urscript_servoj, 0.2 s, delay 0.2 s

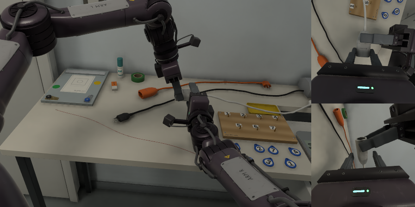R joints 88 -8 -120 55 22 -14 15, 676 284 131, 62 79 -1, 1 0 100, 59. L joints 117 44 -112 67 -74 24 -102, 645 309 140, 27 -21 -94, -62 -78 0, 41. Torso joints 639. Camera 132 -149 549, 56 62 -55, 76 -65 4
servoj([1.5284, -0.1408, -2.0911, 0.9520, 0.3867, -0.2456, 0.2613]) # right
rq_move(119) # right
servoj([2.0368, 0.7664, -1.9539, 1.1746, -1.2927, 0.4103, -1.7802]) # left
rq_move(159) # left
set_torso([0.639])

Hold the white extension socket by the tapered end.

servoj([1.5281, -0.1410, -2.0905, 0.9500, 0.3840, -0.2434, 0.2620]) # right
rq_move(212) # right
servoj([2.0368, 0.7681, -1.9532, 1.1760, -1.2918, 0.4102, -1.7806]) # left
rq_move(182) # left
